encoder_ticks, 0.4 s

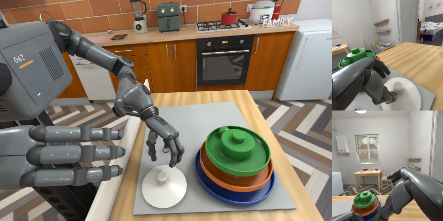R joints 140 19 123 133 -62 -98 -88, 427 -356 348, 54 54 -64, 84 -37 40, 96, tips 17 -13 122, 29 106 123, 6 107 125, -18 107 121. L joints 47 21 -70 99 21 -48 76, 508 -198 102, -9 -47 -88, -91 40 -13, 50, tips 17 -13 123, 27 -80 124, 6 -80 125, -13 -40 67. Torso joints 683. Camera 565 -531 531, -7 81 -59, 99 1 -10
3639,2269,3452,3557,1348,933,1045,96,17,-13,122,29,106,123,6,107,125,-18,107,121,2588,2292,1256,3180,2292,1501,2910,50,17,-13,123,27,-80,124,6,-80,125,-13,-40,67,683

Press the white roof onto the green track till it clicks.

3638,2270,3452,3556,1348,933,1045,96,17,-13,122,29,106,124,6,107,125,-18,107,121,2583,2267,1248,3147,2275,1513,2913,36,17,-20,123,27,-77,124,6,-76,123,-13,-40,67,683
